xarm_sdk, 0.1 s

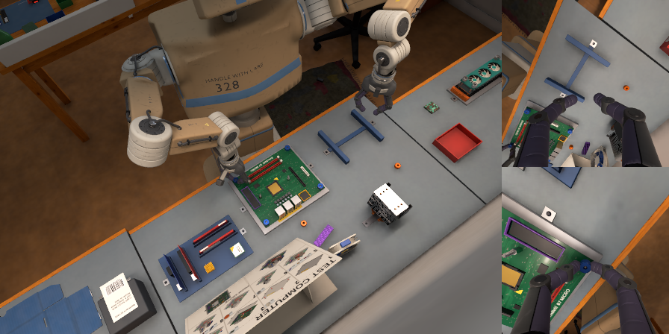R 282 -141 842, 0 0 -100, -76 -65 0, 12, tips 0 -15 146, 0 14 146. L 310 330 991, 0 0 -100, 71 71 0, 24, tips 0 21 146, 0 -20 146. Base. Camera 794 -205 1866, -46 11 -88, 39 92 -8
right.set_servo_cartesian([281.5, -140.8, 841.8, 180.0, -0.1, -49.3])
right.set_gripper_position(78)
right.move_thumb(0.0, -14.6, 145.7)
right.move_index(0.0, 13.6, 146.2)
left.set_servo_cartesian([309.9, 329.5, 991.0, -179.8, 0.2, 134.9])
left.set_gripper_position(165)
left.move_thumb(0.0, 21.0, 146.4)
left.move_index(0.0, -20.0, 146.1)
base.move(0.0, 0.0, 0.0)

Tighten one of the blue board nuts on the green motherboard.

right.set_servo_cartesian([281.1, -140.6, 842.3, 180.0, 0.0, -49.3])
right.set_gripper_position(0)
right.move_thumb(0.0, 19.6, 124.6)
right.move_index(0.0, -31.4, 112.2)
left.set_servo_cartesian([309.6, 329.4, 991.1, -179.8, 0.2, 134.9])
left.move_index(0.0, -19.5, 146.0)
base.move(0.0, 0.1, 0.0)
